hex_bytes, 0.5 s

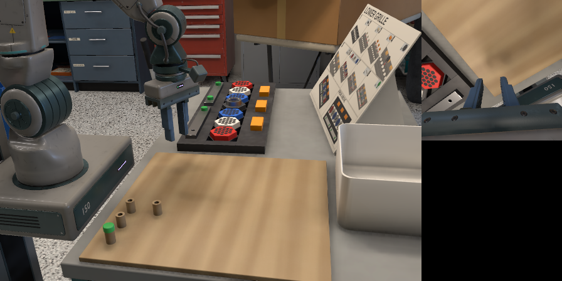R -90 368 881, 1 100 1, -67 2 -74, 30. Camera 1276, -2 41 91, 100 5 0

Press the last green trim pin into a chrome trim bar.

A73D267C6800800800BAF
